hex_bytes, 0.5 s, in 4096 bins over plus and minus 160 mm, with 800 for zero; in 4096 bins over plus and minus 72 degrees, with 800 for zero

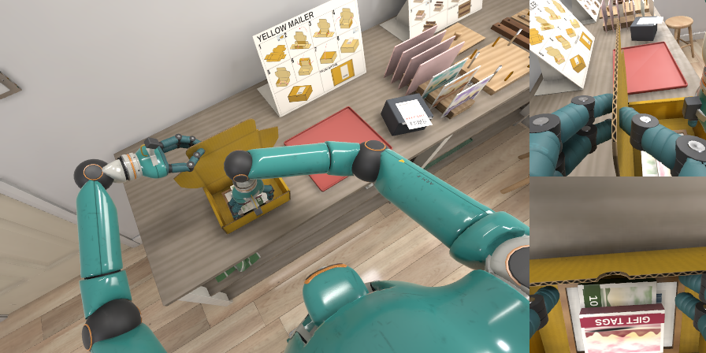R -114 744 298, -1 100 -1, -89 -1 -45, 96, tips 0 -57 146, 12 57 146, -12 56 147. L -232 546 378, 76 41 50, 46 21 -86, 0, tips 0 7 145, 12 -8 147, -12 -6 146. Base. Camera 1609, -9 88 47, 99 11 0

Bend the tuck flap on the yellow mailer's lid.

8008008008008008003CF80080080080080080080080080076C9C7829A227F7CAEFFF80080080080081E7E28007F3806800800800
